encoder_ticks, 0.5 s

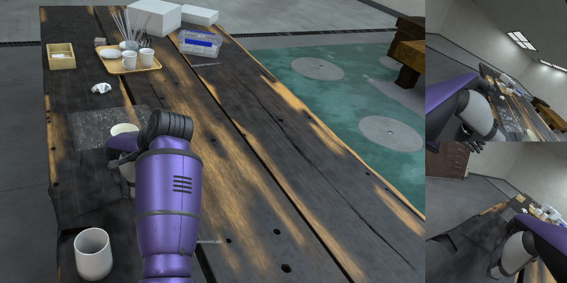R joints 84 28 -44 70 82 -85 -26, 944 -230 56, -5 6 -100, 50 87 3, 11, tips 29 55 196, 30 109 198, 11 76 130, -17 70 116, -37 69 104. L joints 71 43 -38 146 20 -100 133, 744 222 304, 72 -62 -31, -66 -75 -5, 168, tips 26 18 216, 37 -182 218, 7 -183 219, -22 -184 213, -49 -181 180. Torso joints 236. Camera 323 -693 803, 77 26 -59, 39 -91 11
3006,2364,1542,2847,2980,1083,1756,11,29,55,196,30,109,198,11,76,130,-17,70,116,-37,69,104,2856,2533,1613,3704,2273,910,3561,168,26,18,216,37,-182,218,7,-183,219,-22,-184,213,-49,-181,180,236

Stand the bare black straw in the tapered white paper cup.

2996,2341,1535,2796,2963,1107,1715,11,29,55,196,30,109,198,11,76,130,-17,70,116,-37,69,104,2856,2533,1613,3704,2274,910,3561,168,26,18,216,37,-182,218,7,-183,219,-22,-184,213,-49,-181,180,236
